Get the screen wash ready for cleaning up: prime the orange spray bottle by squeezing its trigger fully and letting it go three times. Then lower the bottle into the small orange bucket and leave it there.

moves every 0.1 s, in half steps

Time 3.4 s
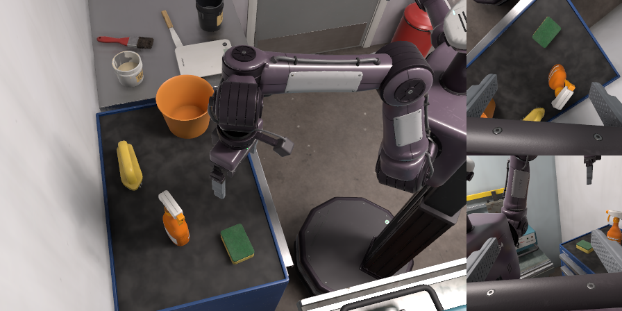C559 R586679476480507402402505520110e665727541 L505689353500600500449500414110e578645379

R502500498 L502500498
L512502494498500496500
L526506486494502488500
R504498498 L542508476492502480500
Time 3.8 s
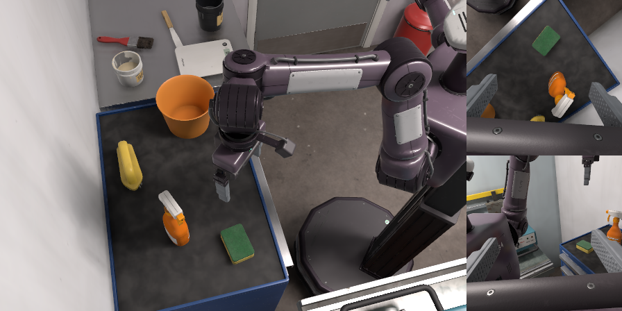C559 R586679476480507402402505520110e665727541 L508690351507600497448501414110e578645382

L556512470490502474500
L566514464488500470500
L570514462486498468500
L570512462486496464500
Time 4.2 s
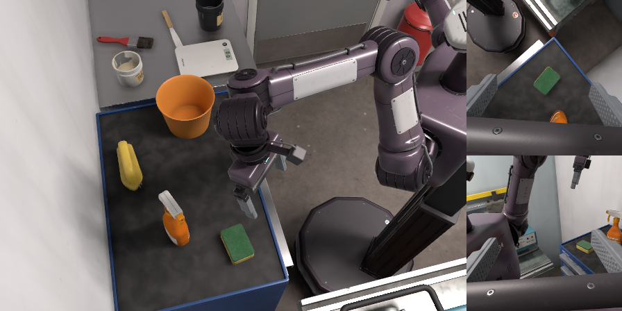C559 R586679477480507402402505520110e665727542 L523693343529595488449505414110e576649395

L568510462488496464500
L564508466488498464500
L564506468490498464500
L560504472490496464500
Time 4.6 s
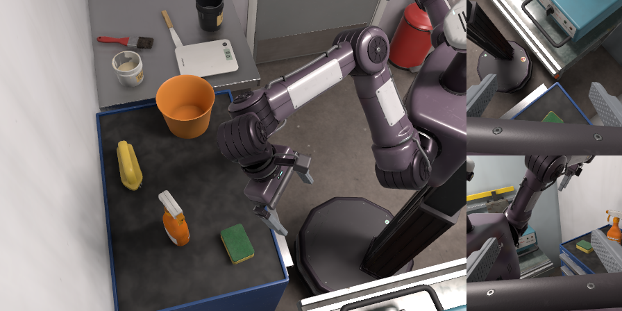C559 R586679477480507402402505520110e665727541 L537695336555582482454511412110e568659407

L556502474490496462500e454562538
L552500478492498462500e452568534
L548500482494498462500
L544498486496496462500
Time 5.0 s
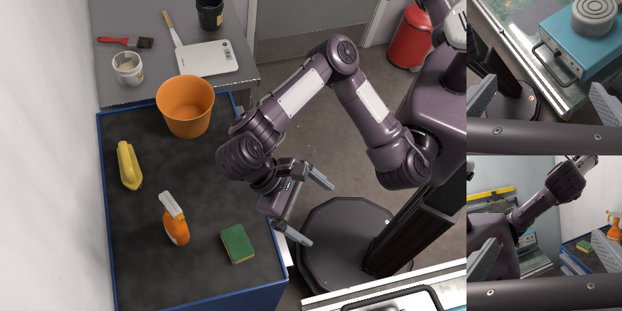C559 R586679477480507402402505520110e665727541 L547695332576561479460519410110e558674415

L540496490498494462500
L538496492500492464500
L534494494500490464500
L530492498502488464500
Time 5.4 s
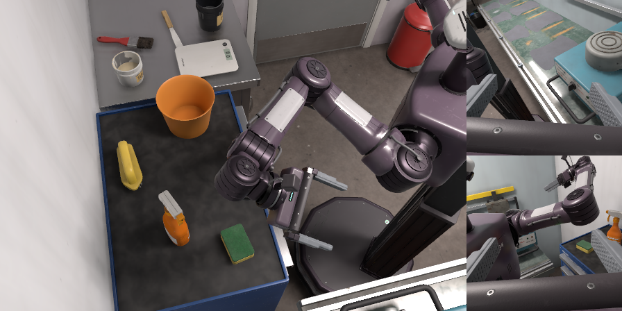C559 R586679477480507402402505520110e665727541 L555694331591538484473528408110e547693416

L528492502502488464500
L524492506502486466500
L520490510502484466500
L516488512500482466500
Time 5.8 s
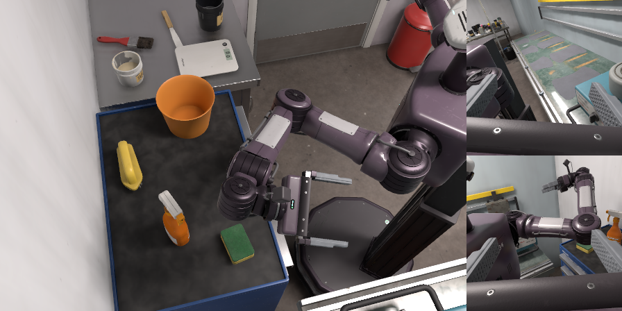C559 R586679477480507402402505520110e665727541 L560692333599512496492534406110e540716412

L510490514500480468500
L506490518500478468500e494594458
L502490522500478468500e502592454
L498492524498478470500e510594448
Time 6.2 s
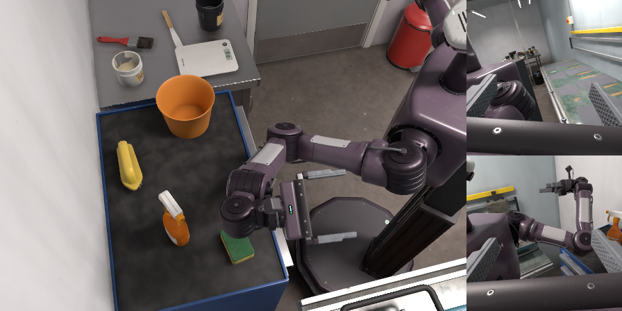C559 R586679476480507402402505520110e665727541 L560690338598487512516533407110e539738402

L494496524498476472500
L488498526498476472500
L484500528496476472500
L480504528496474472500e534578428
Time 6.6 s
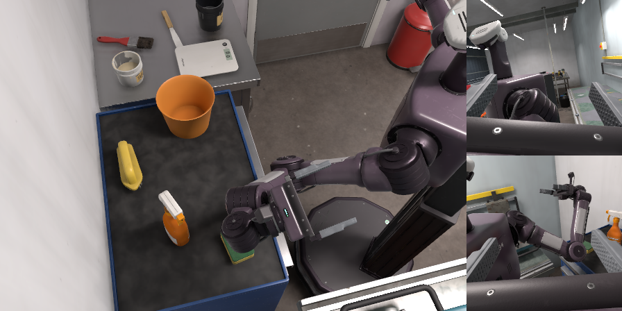C559 R586679476480507402402505520110e665727541 L557690344589467531539524411110e543757389

L476506528496472474500e546580414
L474510528494472476500e559576400
L472512528494472476500e567564392
L470516530494472476500e573550384
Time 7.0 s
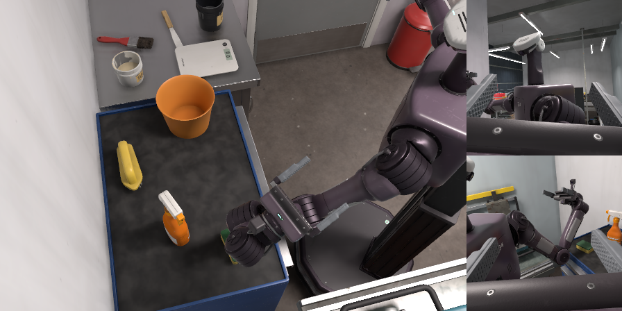C559 R586679476480507402402505520110e665727542 L550692351573453550561511422110e556773367

L468518532492470478500e579532376
L464520532492468480500e581506364
L462522532490468482500e581478350
L466520530492474484500e565456364
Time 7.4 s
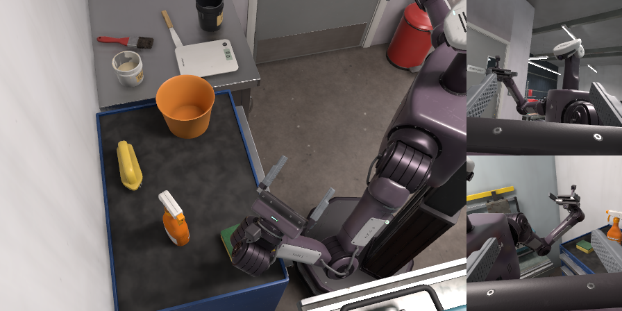C559 R586679476480507402402505520110e665727541 L542697358551447568578496438110e574776337

L478516522494482490500e541448398
L484514516494486494500e544436406
L484512516494486494500e549420404
L486510516496486494500e542410416
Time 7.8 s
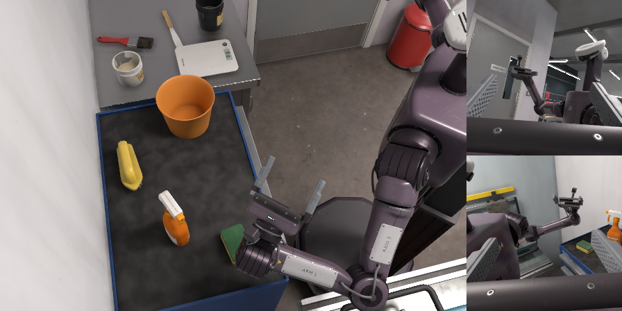C559 R586679476480507402402505520110e665727542 L537700362540448575585489448110e585761314

L484512516496486494500e532408432
L480514518494484492500e526404442
L478516520494482492500e524408454
L476516520494482492500e522422468
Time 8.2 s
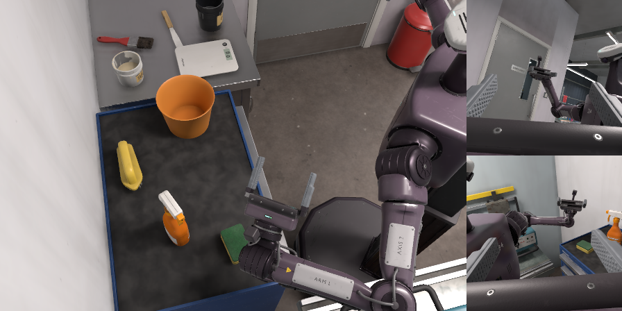C559 R586679476480507402402505520110e665727542 L532704366527449582590482459110e591741301

L474516522494480490500e526434478
L474518522494478490500e546466486
L474520520494478492500e560508496
L470520522492474490500e562520506
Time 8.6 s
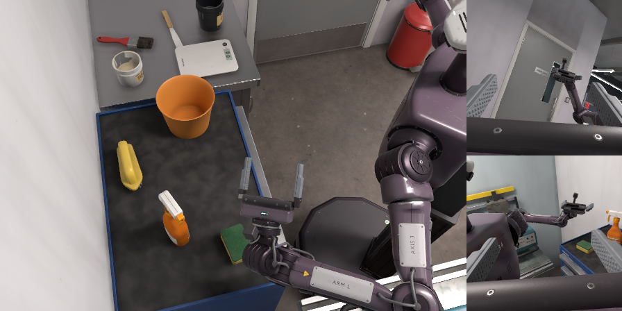C559 R586679476480507402402505520110e665727542 L526708371510451587593474475110e600734298

L466524524490472488500e554516506
L464528526490470486500e544510504
L462528526490466486500e536506504
L460530524488466484500e530506504
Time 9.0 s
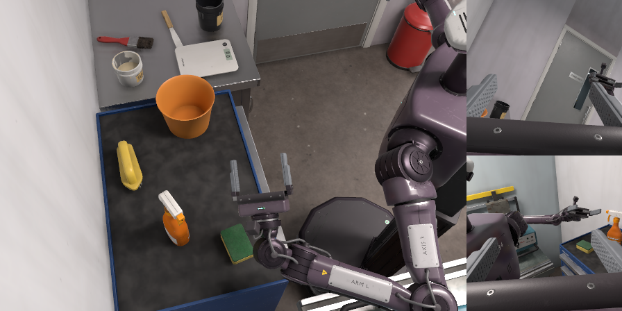C559 R586679476480507402402505520110e665727542 L517714377484458589593464500110e610737299

L460530522488466484500e524508506
L460528520490466484500e520514508
L462528520490466482500e518522510
L462528520490468482500e512532512
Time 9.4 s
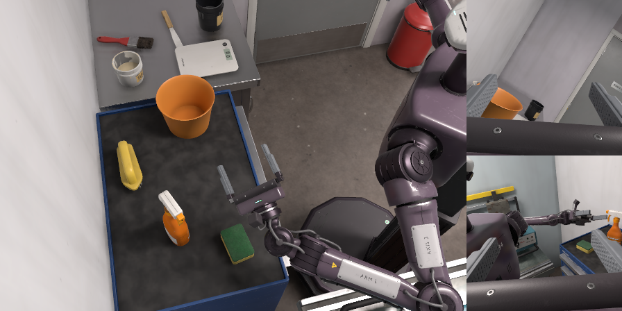C559 R586679476480507402402505520110e665727542 L507722382457470585584453526110e615740301

L462528518490468482500e506540516
L464528516490468482500e500542518
L464528516490468482500e494544520
L466526514490468482500e486546522
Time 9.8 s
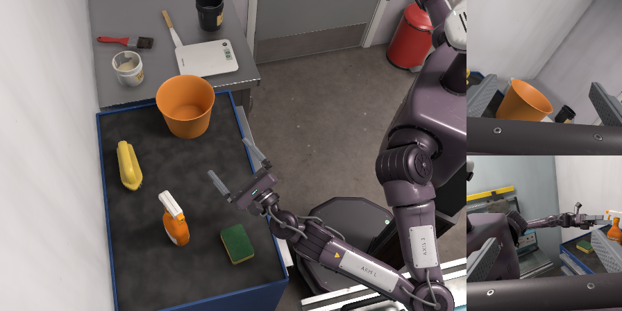C559 R586679476480507402402505520110e665727542 L499728386434484573568446549110e615749305

L466522512488468482500e478540518
L468520508488468482500
L470520504488468484500
L470518498488468484500
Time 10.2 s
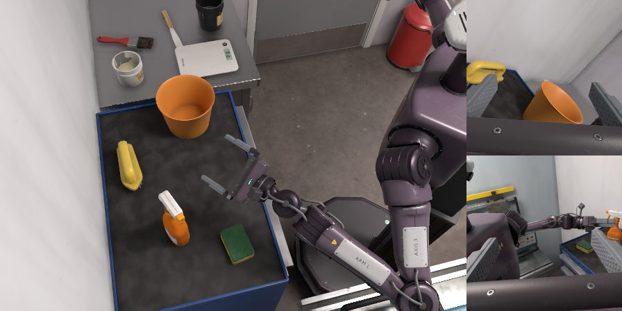C559 R586679476480507402402505520110e665727542 L491733388417500556546444569110e610754307

L472516494488468482500
L474516490488468482500
L476514486486470482500
L478510482486470482500
